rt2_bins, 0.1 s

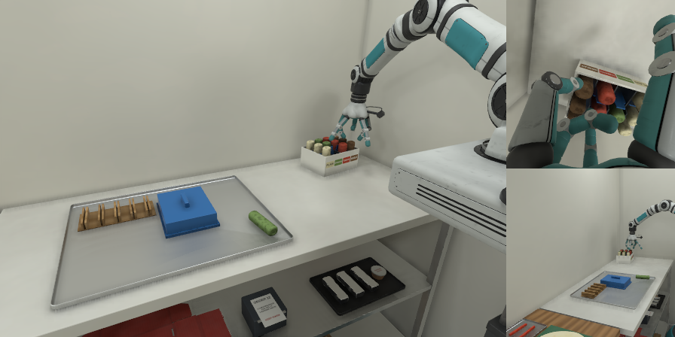R 725 -194 999, 6 1 -100, 48 88 4, 105, tips 0 -33 146, 111 -36 130, 69 95 129, -19 26 147, 20 6 93. Base. Camera -224 679 1375, 84 -38 -39, -41 -91 0

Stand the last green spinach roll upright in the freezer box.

0 123 139 132 128 130 133 85 128 128 128 128 128 128 128 128 128 128 128 128 128 128 128 128 128 128
